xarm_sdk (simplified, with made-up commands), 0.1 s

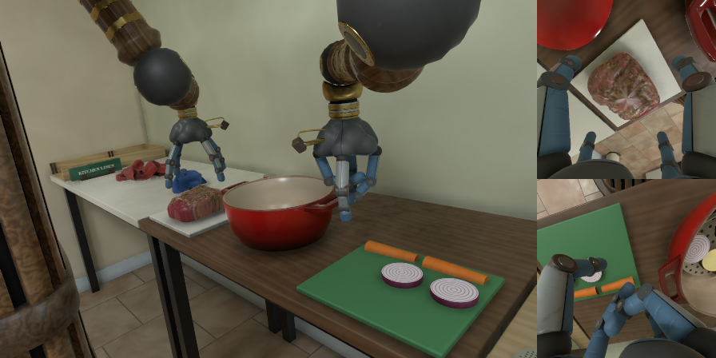R 507 -140 144, 0 0 -100, 82 57 0, 89, tips 0 -59 179, -25 0 114, 0 50 179, 6 0 165. L 441 436 145, 0 0 -100, 23 -97 0, 195, tips 0 110 179, 110 0 179, 0 -110 179, -110 0 179. Base. Camera -51 -647 416, 56 79 -26, 79 -60 -11
right.set_servo_cartesian([507.3, -139.8, 144.1, 179.8, -0.1, 124.5])
right.set_gripper_position(388)
right.move_thumb(0.0, -59.2, 178.8)
right.move_index(-25.2, 0.0, 114.0)
right.move_middle(0.2, 49.7, 178.9)
right.move_ring(6.5, 0.0, 164.8)
left.set_servo_cartesian([440.8, 436.4, 144.6, -179.9, 0.1, 13.1])
left.set_gripper_position(850)
left.move_thumb(0.0, 109.7, 178.8)
left.move_index(109.8, 0.0, 178.8)
left.move_middle(0.0, -109.8, 178.8)
left.move_ring(-109.8, 0.0, 178.8)
base.move(0.0, 0.0, 0.0)

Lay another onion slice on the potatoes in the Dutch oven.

right.set_servo_cartesian([510.0, -185.9, 120.4, 180.2, 0.2, 132.5])
right.move_thumb(0.0, -59.4, 178.8)
right.move_index(-25.5, 0.0, 113.5)
right.move_middle(-0.6, 49.9, 178.8)
right.move_ring(6.9, 0.0, 164.6)
left.set_servo_cartesian([440.7, 436.3, 144.8, -179.8, 0.1, 13.1])
base.move(0.0, -0.1, 0.0)
